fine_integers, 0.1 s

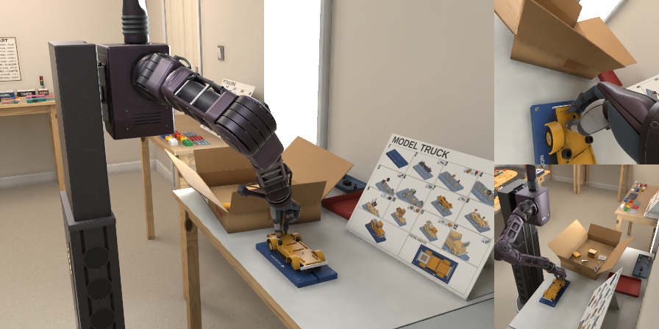R 336 -226 56, 0 0 -100, 74 67 0, 11, tips 13 26 105, 21 47 105, 6 51 106, -9 36 47, -18 35 43. Base. Camera -217 -1262 575, 39 88 -28, 91 -41 -1
33563,-22649,5635,12690,28719,37,1085,1265,2553,10509,2057,4695,10527,565,5101,10624,-853,3574,4716,-1831,3497,4266,0,0,0

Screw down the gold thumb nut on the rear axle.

33478,-22711,5620,11048,29411,-80,1834,1265,2053,10509,2057,5195,10527,565,5601,10624,-876,3447,4699,-1779,3421,4325,-3,9,0
